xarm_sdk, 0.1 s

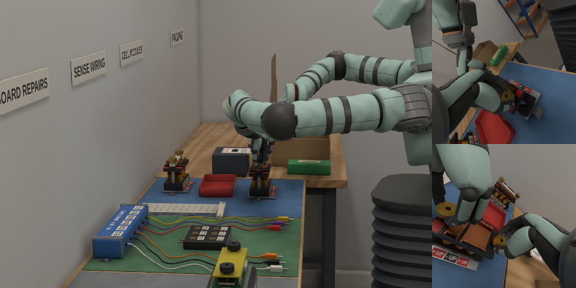R 544 -13 105, 0 0 -100, 100 2 0, 16, tips 12 24 104, 20 54 105, 5 53 104. L 517 90 106, 0 -1 -100, 9 100 -1, 17, tips 13 -26 104, 20 -55 105, 5 -55 104. Base. Camera -158 1972 588, 39 -90 -21, -92 -39 -2
right.set_servo_cartesian([543.7, -12.6, 105.2, 179.8, -0.1, 90.9])
right.set_gripper_position(174)
right.move_thumb(11.7, 24.4, 103.9)
right.move_index(19.7, 54.3, 104.7)
right.move_middle(4.7, 52.7, 104.0)
left.set_servo_cartesian([516.7, 89.8, 106.2, -179.7, 0.1, 175.1])
left.set_gripper_position(178)
left.move_thumb(13.0, -25.6, 103.7)
left.move_index(20.1, -55.0, 104.6)
left.move_middle(4.9, -55.2, 104.5)
base.move(0.0, 0.0, 0.0)

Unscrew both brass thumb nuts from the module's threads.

right.set_servo_cartesian([543.8, -12.6, 105.1, 180.3, -0.3, 109.6])
right.set_gripper_position(21)
right.move_thumb(13.7, 38.9, 99.9)
right.move_index(18.7, 48.3, 103.2)
right.move_middle(4.7, 48.7, 102.5)
left.set_servo_cartesian([516.8, 89.9, 105.7, -180.2, 0.2, 193.9])
left.set_gripper_position(20)
left.move_thumb(14.0, -41.5, 98.2)
left.move_index(19.1, -47.4, 102.6)
left.move_middle(4.8, -46.5, 100.9)
base.move(0.1, 0.0, 0.0)
